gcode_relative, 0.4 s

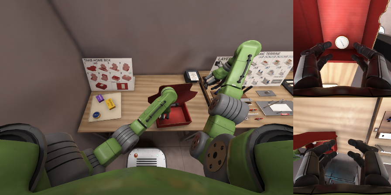R 523 -418 271, -1 17 -98, 8 -98 -18, 30, tips 18 -23 147, 18 23 147, -18 23 147, -18 -23 147. L 402 -123 91, 1 -1 -100, -99 -10 -1, 53, tips 18 35 146, 18 -34 147, -18 -34 146, -18 34 147. Base. Head 0 57. Camera 103 -2 786, 54 0 -84, 0 -100 0

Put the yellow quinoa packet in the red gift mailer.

T2 G91 G1 X-26.2 Y71.9 Z32.4 A0.1 B0.4 C-13.3 S53.3
